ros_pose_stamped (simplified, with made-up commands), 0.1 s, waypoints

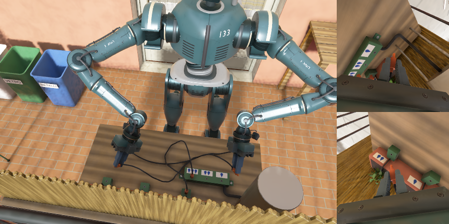R 517 -295 118, 62 -33 -71, -36 69 -63, 13. L 478 177 121, 69 -1 -72, 66 43 62, 13. Base. Camera 880 -37 1043, -57 -8 -82, -14 99 0
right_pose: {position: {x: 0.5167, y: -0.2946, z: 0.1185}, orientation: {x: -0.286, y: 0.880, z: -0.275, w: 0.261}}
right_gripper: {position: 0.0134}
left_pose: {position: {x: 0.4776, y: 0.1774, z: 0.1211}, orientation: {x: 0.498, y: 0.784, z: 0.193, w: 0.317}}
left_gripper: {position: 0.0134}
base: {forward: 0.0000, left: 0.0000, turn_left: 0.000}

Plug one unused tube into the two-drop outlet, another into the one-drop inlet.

right_pose: {position: {x: 0.5481, y: -0.2297, z: 0.1085}, orientation: {x: -0.262, y: 0.890, z: -0.102, w: 0.360}}
right_gripper: {position: 0.0004}
left_pose: {position: {x: 0.4858, y: 0.1180, z: 0.1111}, orientation: {x: 0.414, y: 0.835, z: 0.036, w: 0.362}}
left_gripper: {position: 0.0000}
base: {forward: 0.0000, left: -0.0001, turn_left: 0.000}
